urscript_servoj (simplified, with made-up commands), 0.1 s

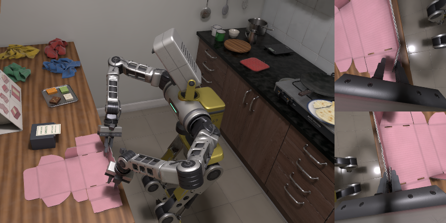R joints 98 43 -112 119 -103 43 -13, 418 -55 40, 24 46 -86, 96 -1 26, 9. L joints 111 51 -124 115 -88 46 -57, 442 154 48, 23 -32 -92, -84 42 -35, 26. Torso joints 349. Base. Camera 637 1042 1141, -34 -72 -60, -93 37 8
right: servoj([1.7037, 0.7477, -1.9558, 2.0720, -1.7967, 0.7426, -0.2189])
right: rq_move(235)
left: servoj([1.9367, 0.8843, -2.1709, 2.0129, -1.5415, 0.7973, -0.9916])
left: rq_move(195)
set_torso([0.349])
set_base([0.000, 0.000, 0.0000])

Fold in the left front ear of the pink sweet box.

right: servoj([1.7047, 0.7462, -1.9566, 2.0699, -1.7857, 0.7440, -0.2351])
right: rq_move(255)
left: servoj([1.9323, 0.8068, -2.1437, 1.9706, -1.5403, 0.8269, -1.3478])
left: rq_move(196)
set_base([0.000, 0.000, 0.0002])
